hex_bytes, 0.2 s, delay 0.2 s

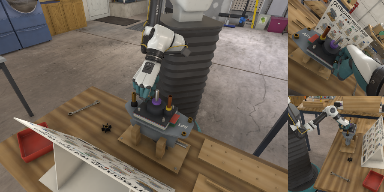R 22 369 462, 0 100 0, -47 0 -88, 2, tips 18 33 106, 18 58 107, 7 43 72, -10 40 64, -21 39 58. Base. Camera 562, 1 61 79, 100 -1 0

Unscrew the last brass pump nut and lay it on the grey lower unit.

80E7ED7FB7F77FEBF9F288028257F68007E3806801800814800800800800800800800800800
